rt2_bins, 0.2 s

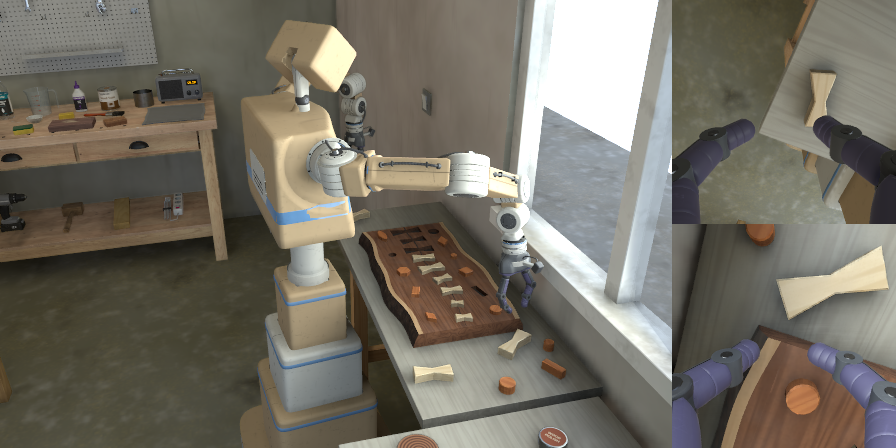R 433 -439 85, 3 -18 -98, -98 -18 0, 33, tips 0 -25 146, 0 24 147. L 299 400 166, 0 0 -100, 34 -94 0, 40, tips 0 29 146, 0 -28 147. Base. Camera -384 -1566 996, 26 85 -45, 95 -31 -4

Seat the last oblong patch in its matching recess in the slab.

0 128 91 128 125 128 137 188 128 128 128 128 128 128 128 128 128 128 128 128 174 128 128 128 128 128 128 128 128 128
